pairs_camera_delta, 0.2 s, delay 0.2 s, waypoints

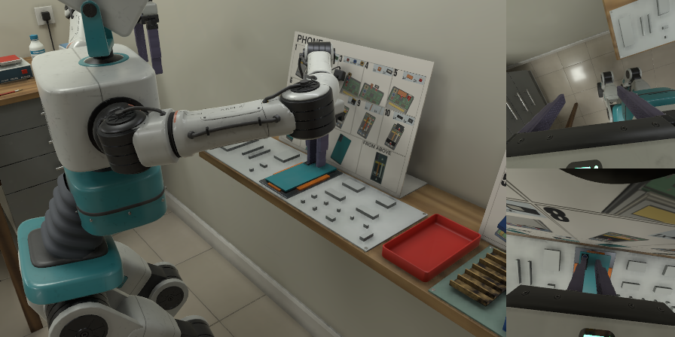R 157 -23 1176, 4 88 47, 60 36 -72, 21. L -285 -291 1313, 4 88 47, 45 40 -79, 128. Base. Camera 569, -4 -88 -47

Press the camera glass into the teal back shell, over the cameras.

R: position x=+1 y=+10 z=+5 rotation rx=-0.2 ry=+0.1 rz=+0.1 grip=+1 | L: position x=+0 y=+0 z=-1 | base forward=+0 left=+0 turn_left=+0.0
